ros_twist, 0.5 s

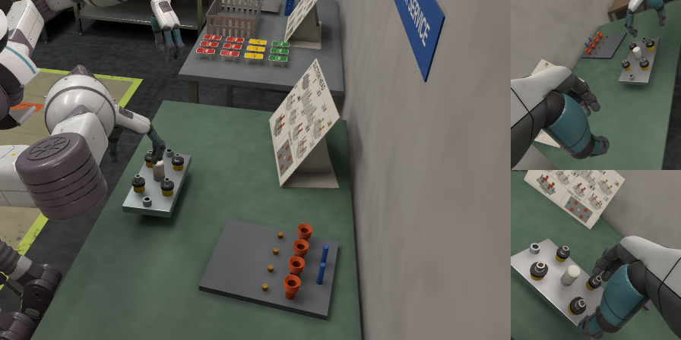R 481 129 187, 0 0 -100, 97 25 0, 83, tips 22 3 153, 33 107 155, 9 106 154. L 452 578 303, 0 0 -100, -71 71 0, 50, tips 21 -23 153, 30 -93 155, 6 -94 154. Base. Camera 888 -952 981, -6 81 -59, 99 12 6

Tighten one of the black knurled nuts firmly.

right_twist: {linear: {x: 0.000, y: 0.000, z: -0.017}, angular: {x: 0.00, y: 0.00, z: 0.00}}
right_gripper: {position: 0.051}
right_thumb: {thumb_x: 0.000, thumb_y: 0.032, thumb_z: 0.001}
right_index: {index_x: 0.000, index_y: -0.020, index_z: 0.000}
right_middle: {middle_x: 0.000, middle_y: -0.018, middle_z: 0.000}
left_twist: {linear: {x: 0.000, y: 0.000, z: 0.000}, angular: {x: 0.00, y: 0.00, z: 0.00}}
left_gripper: {position: 0.049}
left_thumb: {thumb_x: 0.000, thumb_y: 0.000, thumb_z: 0.000}
left_index: {index_x: 0.000, index_y: 0.000, index_z: 0.000}
left_middle: {middle_x: 0.000, middle_y: 0.000, middle_z: 0.000}
cmd_vel: {linear: {x: 0.000, y: 0.000}, angular: {z: 0.000}}
